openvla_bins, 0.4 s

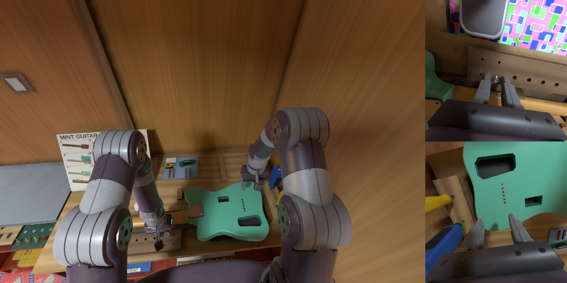R 164 191 786, 0 71 70, -99 7 -7, 54. L -198 376 743, 0 72 70, -100 7 -7, 26. Base. Camera 845, 0 -72 -70

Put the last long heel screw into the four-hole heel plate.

128 128 128 128 128 128 146 128 128 129 128 128 128 70 128 128 128
